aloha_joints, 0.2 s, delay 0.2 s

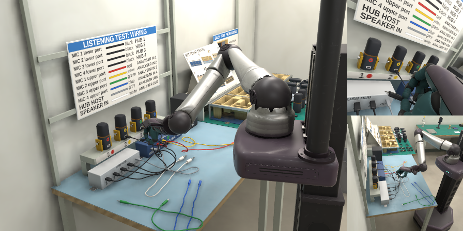R joints 63 81 61 127 19 -90 -41, 513 -141 168, 46 -17 -87, 52 -75 42, 0, tips 17 37 106, 19 52 108, 6 43 70, -10 41 62, -21 40 56. Torso joints 775. Base. Camera 62 1009 729, 26 -90 -35, -96 -27 -4
[1.105, 1.421, 1.061, 2.224, 0.327, -1.572, -0.719, 0.00, 0.017, 0.037, 0.106, 0.019, 0.052, 0.108, 0.006, 0.043, 0.070, -0.010, 0.041, 0.062, -0.021, 0.040, 0.056, 0.775, 0.000, 0.000, 0.000]

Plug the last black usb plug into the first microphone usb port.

[1.103, 1.420, 1.062, 2.224, 0.327, -1.572, -0.720, 0.00, 0.018, 0.042, 0.104, 0.020, 0.047, 0.105, 0.006, 0.043, 0.070, -0.010, 0.041, 0.062, -0.021, 0.040, 0.056, 0.775, 0.000, 0.000, 0.000]
